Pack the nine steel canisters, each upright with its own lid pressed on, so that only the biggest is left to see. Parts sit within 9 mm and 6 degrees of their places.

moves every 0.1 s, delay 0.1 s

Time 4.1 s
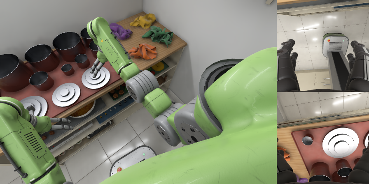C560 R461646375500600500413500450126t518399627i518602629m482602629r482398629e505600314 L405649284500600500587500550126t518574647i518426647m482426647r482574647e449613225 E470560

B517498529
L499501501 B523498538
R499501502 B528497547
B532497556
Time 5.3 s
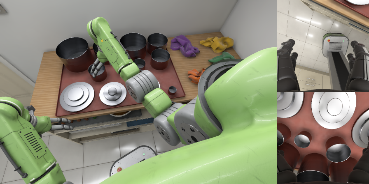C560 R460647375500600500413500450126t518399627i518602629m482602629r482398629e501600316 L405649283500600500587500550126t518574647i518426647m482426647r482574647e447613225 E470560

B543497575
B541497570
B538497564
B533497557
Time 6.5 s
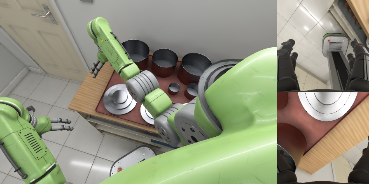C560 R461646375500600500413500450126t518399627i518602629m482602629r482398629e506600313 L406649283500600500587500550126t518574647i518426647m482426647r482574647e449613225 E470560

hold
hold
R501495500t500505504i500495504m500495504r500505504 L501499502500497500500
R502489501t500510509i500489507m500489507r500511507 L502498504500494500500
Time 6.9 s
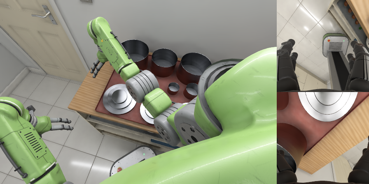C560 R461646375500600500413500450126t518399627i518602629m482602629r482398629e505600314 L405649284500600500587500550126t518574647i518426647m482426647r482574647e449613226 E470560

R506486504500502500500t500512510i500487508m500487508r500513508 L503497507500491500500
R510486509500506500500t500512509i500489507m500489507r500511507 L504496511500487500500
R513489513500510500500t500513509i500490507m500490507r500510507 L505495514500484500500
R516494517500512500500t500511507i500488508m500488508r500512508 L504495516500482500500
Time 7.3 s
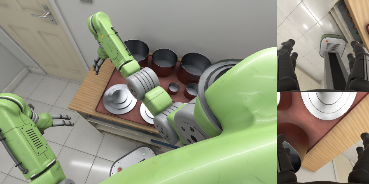C560 R463641378500600500411500454126t518412638i518590637m482590637r482410637e506597316 L406648287500600500579500561126t518574647i518426647m482426647r482574647e447613228 E470560

R519497520500514500500t500510506i500487508m500487508r500513508 L504495516501482500500
R520498521500515500500t500503501i500490504m500490504r500510504 L505495516501481500500
R521498522500516500500t500497498i500498501m500498501r500502501 L506495516500481500500
R522497522501516500500t500499500i500498501m500498501r500502501 L505495516500481500500
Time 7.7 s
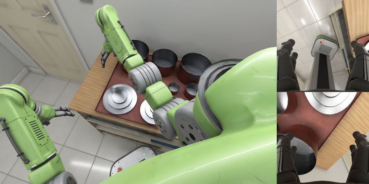C560 R471640387500600499403500475126t518424645i518575645m482575645r482425645e509595323 L408646295501600500557500582126t518574647i518426647m482426647r482574647e445611234 E470560

R522497523501515500500t500501501 L504495516500482500500
R521498523500515500500t500505503 L504495516501482500500
R521498523500516500500t500511504i500486505m500486505r500514505 L505494516501481501500
R521498522501516500500t500502501i500499500m500499500r500501500 L505495516500481500500
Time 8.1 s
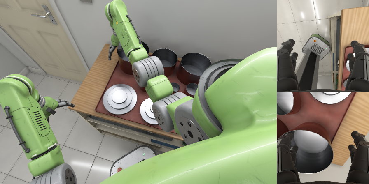C560 R479639396500600499400500495126t518424645i518575646m482575646r482425646e511594328 L410645301500600500536500593126t518574647i518426647m482426647r482574647e443609238 E470560

R521498521501515500500 L504495515500481500500
R519498520501514500500i500506498m500506498r500494498 L504495515501481500500
R515499516500512500500 L505495515501481500500
R511501511500509500500 L505494516500482500500
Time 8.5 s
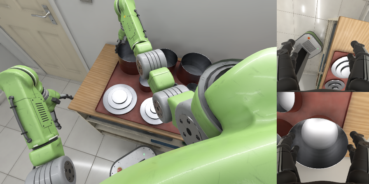C560 R488639406500600500402500520126t518426647i518573646m482573646r482427646e515591336 L412642309500600500504500600126t518574647i518426647m482426647r482574647e441607244 E470560

R508505506501506500500 L504495516500482500500
R504507503501502500500 L504495516501481500500
R502505500 L504495515501481500500
L504495515500482500500
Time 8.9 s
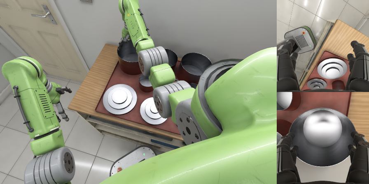C560 R491641409500600500404500527126t518426646i518574646m482574646r482426646e516591337 L413641316500600500480500598126t518574647i518426647m482426647r482574647e441606249 E470560

L504495513500484500500
L503496511501486500500
L502496508501489500500
L502497506500492500500
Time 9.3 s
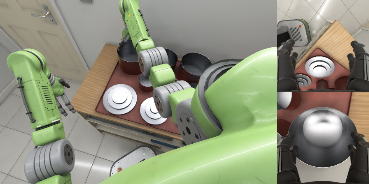C560 R491642409500600500404500526126t518426646i518574646m482574646r482426646e516592337 L415639322500600499457501590126t518574647i518426647m482426647r482574647e440604254 E470560

L501498502500496500500
hold
hold
hold
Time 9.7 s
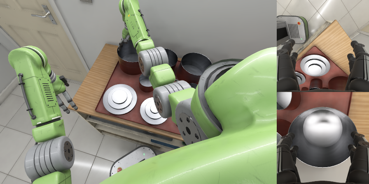C560 R491642409500600500404500526126t518426646i518574646m482574646r482426646e516592337 L415638324500600499450501587126t518574647i518426647m482426647r482574647e440603256 E470560

hold
R500499498 L500499498
hold
L500499498
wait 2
R500502497
R500507497
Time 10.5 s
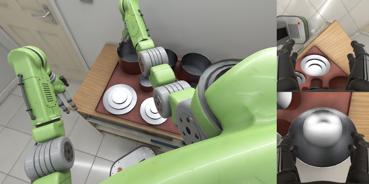C560 R491642409500600500404500526126t518426646i518574646m482574646r482426646e516592337 L415638323500600500451500587126t518574647i518426647m482426647r482574647e440603256 E470560

R501516497
R501522497
R501528498
R500528498
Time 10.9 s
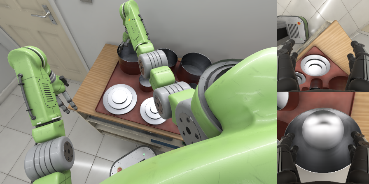C560 R491648409500600500404500526126t518426646i518574646m482574646r482426646e516595336 L415638323500600500451500587126t518574647i518426647m482426647r482574647e440603256 E470560

R499524495
R498517491
R497509487
R496503484
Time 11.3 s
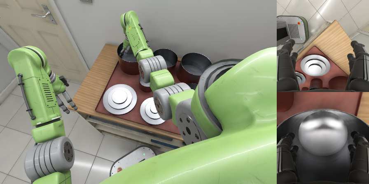C560 R491659407500600500404500526126t518426647i518574647m482574646r482426646e516602333 L415638323500600500451500587126t518574647i518426647m482426647r482574647e440603255 E470560

R495501481
R495500480
R496499483i500504499
R497498487t501497499e499501495
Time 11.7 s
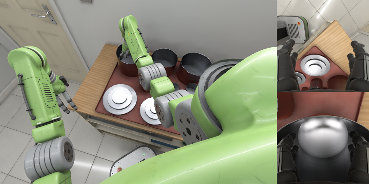C560 R489660400500600500404500526126t518428647i518571648m482574646r482426646e516607327 L415638323500600499451501587126t518574647i518426647m482426647r482574647e440603255 E470560

R499495495i500505498
R501491503t501496499
R502481508t501497499i500505498
R503471509t500501500i500501499
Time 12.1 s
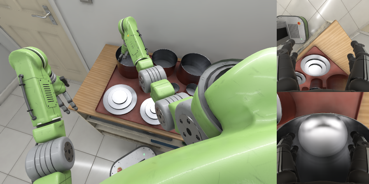C560 R489658400500600500404500526126t519425646i518575646m482574646r482426646e516605329 L415639324500600500451500587126t518574647i518426647m482426647r482574647e440604256 E470560

R503466508i500499500
R503467506i500498501
R502474504
R501483502
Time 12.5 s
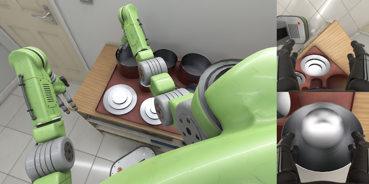C560 R490646403500600500404500526126t519426647i518575646m482574646r482426646e516599332 L415639323500600500451500587126t518574647i518426647m482426647r482574647e440604256 E470560

hold
R500497499
hold
hold
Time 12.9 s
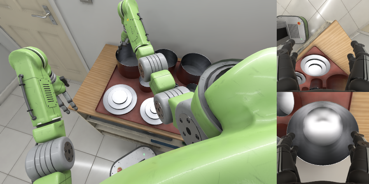C560 R490642404500600500404500526126t519426647i518574647m482574646r482426646e516596333 L415639323500600500451500587126t518574647i518426647m482426647r482574647e440604256 E470560

R503493498t500501500i500499500m500499500r500501500
R508489497
R522492495i500499500m500499500
R536497493
R547499492
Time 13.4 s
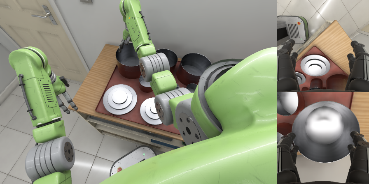C560 R496640403500600500404500526126t519427647i518573647m482573647r482427647e521596331 L415639323500600500451501587126t518574647i518426647m482426647r482574647e440604256 E470560

R552500491
R555501491
R555501491
R555501491
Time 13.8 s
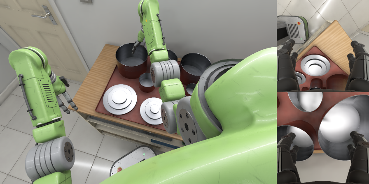C560 R518640400499600501404499526126t519427647i518573647m482573647r482427647e531599326 L415639324500600500451500587126t518574647i518426647m482426647r482574647e439604256 E470560

R554502491
R554501491
R554501491
R554501491
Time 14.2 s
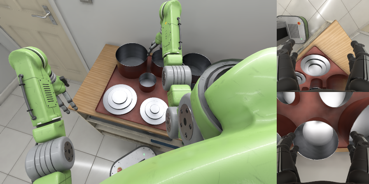C560 R542641397499600500404499526126t519427647i518573647m482573647r482427647e541600322 L415639324500600500451501587126t518574647i518426647m482426647r482574647e439604256 E470560

R554501491
R554501491
R554500491
R554500491
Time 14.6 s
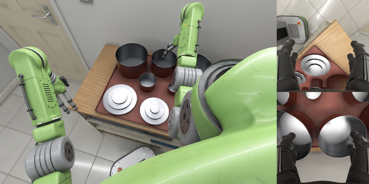C560 R565642394499600500404499526126t519427647i518573647m482573647r482427647e551600321 L415639324500600500451500587126t518574647i518426647m482426647r482574647e439604256 E470560

R553501491
R548501492
R542502493
R527505495
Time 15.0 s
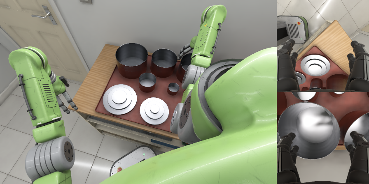C560 R584642391499600500404499526126t519427647i518573647m482573647r482427647e558599321 L415639324500600500451500587126t518574647i518426647m482426647r482574647e439604256 E470560

R512508497
R503506498
hold
hold
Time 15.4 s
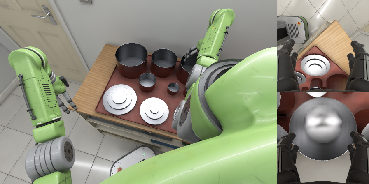C560 R592645390500600500404500526126t519427647i518573647m482573647r482427646e562600321 L415639324500600500451500587126t518574647i518426647m482426647r482574647e439604256 E470560

Re498493498
R499499498
hold
hold
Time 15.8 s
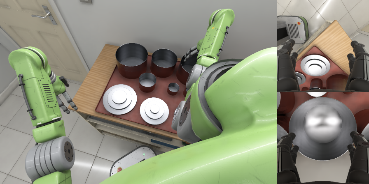C560 R592645390500600500404500526126t519427647i518573647m482573647r482427646e561599321 L415639324500600500451500587126t518574647i518426647m482426647r482574647e439604256 E470560

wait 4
R499499499
hold
hold
hold
R500502498t500494498i500505498m500506498r500495498
R501507498501500499500
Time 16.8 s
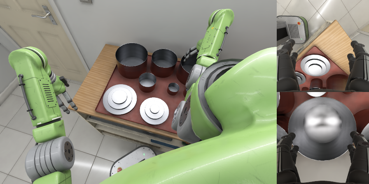C560 R592646390500600500404500526126t519426646i518574647m482574646r482426646e561599321 L415639324500600500451500587126t518574647i518426647m482426647r482574647e439604256 E470560

R501516498i500505498
R500522498t500499499
R500525498i500501499
R499525498
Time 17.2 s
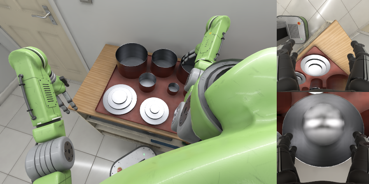C560 R592655390501600500404501526126t519422644i518578645m482578645r482422645e561605320 L415639324500600500451500587126t518574647i518426647m482426647r482574647e439604256 E470560

R499519499500500500500
R499511499
R500504499
R500500498
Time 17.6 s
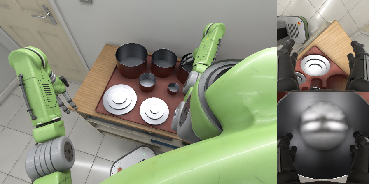C560 R592661390500600500404500526126t519422644i518578644m482578645r482422645e561607320 L415639324500600500451500587126t518574647i518426647m482426647r482574647e439604256 E470560

hold
hold
Rt500494497i500506498m500507496r500493497
Ri500508496m500510494r500491495
Rt500495498i500508496m500509495r500491495
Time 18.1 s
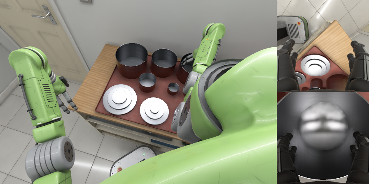C560 R592661390501600500404500526126t519420643i518581643m482581643r482420644e561608320 L415639324500600500451500587126t518574647i518426647m482426647r482574647e439604256 E470560

Rt500493497i500511493m500509495r500489493
Rt500490495i500513492m500510494r500488493
Rt499488493m500512493r500487492
Rt499485491m500513492r500487492
Rt499482489r500487492
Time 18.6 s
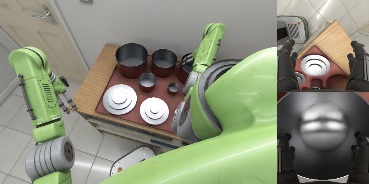C560 R592661390500600500404500526126t518419643i518581643m482581643r482419642e561607319 L415639324500600500451500587126t518574647i518426647m482426647r482574647e439604256 E470560

Rt500481488
hold
hold
R499493499
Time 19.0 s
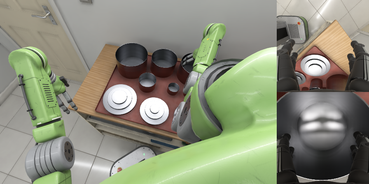C560 R592661390500600500404500527126t518417643i518579644m482579644r482417641e561607320 L415639324500600500451500587126t518574647i518426647m482426647r482574647e439604256 E470560

R499485499
R499469499
R499456498
R497447498
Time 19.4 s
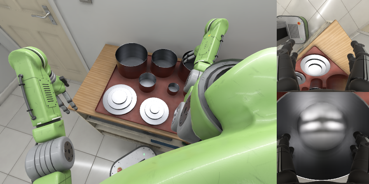C560 R592650390501600500404500526126t518417643i518579644m482579644r482416641e561603320 L415639323500600499451501587126t518574647i518426647m482426647r482574647e439604255 E470560

R494444499
R484446502
R473451504
R460463506
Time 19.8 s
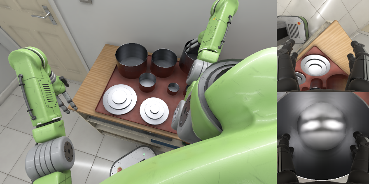C560 R587631391501600500404501527126t518417643i518578644m482578644r482416641e560593321 L415639324500600500451500587126t518574647i518426647m482426647r482574647e439604256 E470560

R451475508
R446487508
R445493508
R445497507
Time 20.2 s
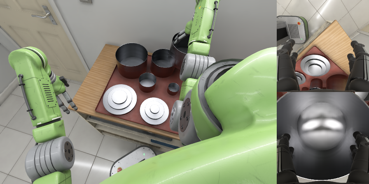C560 R567623394501600500404501527126t518417643i518578644m482578644r482416641e552586323 L415639324500600499451501587126t518574647i518426647m482426647r482574647e439604256 E470560

R445497508
R445498508
R445498508
R445498508
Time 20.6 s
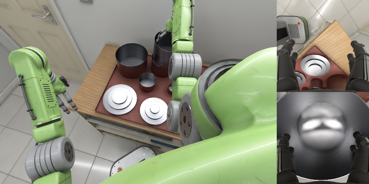C560 R544623399501600500404501527126t518417643i518578644m482578644r482416641e542587325 L415639323500600499451500587126t518574647i518426647m482426647r482574647e439604256 E470560

R445497508
R445497507
R445497507
R445497508
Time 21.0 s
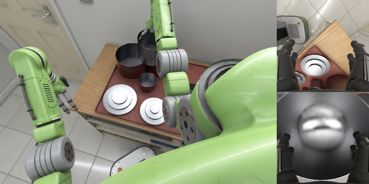C560 R520623403501600500404501527126t518417643i518578644m482578644r482416641e531587330 L415639323500600499451500587126t518574647i518426647m482426647r482574647e439604255 E470560

R446497508
R450498507
R457498505
R469497503
